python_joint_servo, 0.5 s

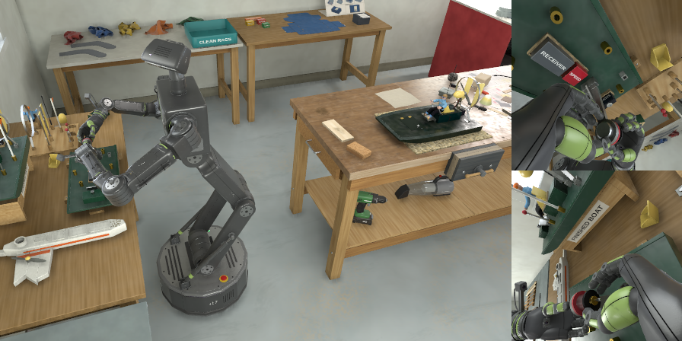R joints 2 41 5 113 93 -60 65, 443 -193 168, 1 100 -5, 86 -3 -50, 28, tips 15 25 124, 24 68 125, 6 68 125, -10 40 66, -21 39 60. L joints 70 27 -82 101 95 -40 152, 443 -125 165, 1 -100 4, 1 4 100, 27, tips 15 -26 125, 21 -68 125, 4 -67 125, -12 -68 122, -28 -70 109. Torso joints 462. Base. Camera 200 1538 1231, -25 -74 -62, -95 31 1
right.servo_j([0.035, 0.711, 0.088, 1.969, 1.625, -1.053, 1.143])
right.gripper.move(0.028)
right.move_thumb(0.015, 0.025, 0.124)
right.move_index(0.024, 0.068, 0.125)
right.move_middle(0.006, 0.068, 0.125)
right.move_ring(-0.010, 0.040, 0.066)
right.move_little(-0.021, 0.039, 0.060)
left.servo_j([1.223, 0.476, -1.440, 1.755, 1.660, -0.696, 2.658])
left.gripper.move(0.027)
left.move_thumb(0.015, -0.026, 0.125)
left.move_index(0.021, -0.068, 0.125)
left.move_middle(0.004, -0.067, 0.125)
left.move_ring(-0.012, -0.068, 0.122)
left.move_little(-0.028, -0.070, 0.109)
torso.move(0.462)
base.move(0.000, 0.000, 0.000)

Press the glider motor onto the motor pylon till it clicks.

right.servo_j([0.039, 0.715, 0.092, 1.957, 1.639, -1.063, 1.129])
right.gripper.move(0.011)
right.move_thumb(0.016, 0.037, 0.122)
right.move_index(0.023, 0.059, 0.125)
right.move_middle(0.006, 0.060, 0.124)
right.move_ring(-0.010, 0.040, 0.065)
right.move_little(-0.021, 0.039, 0.059)
left.gripper.move(0.026)
left.move_index(0.021, -0.068, 0.126)
